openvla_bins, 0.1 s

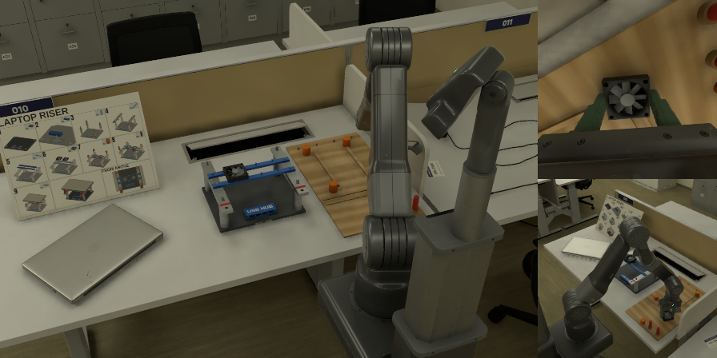R 334 20 1912, -5 81 58, -5 58 -81, 59. Base. Camera 1213, -2 -79 -61

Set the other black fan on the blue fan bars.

125 119 121 128 125 126 118 128 128 128
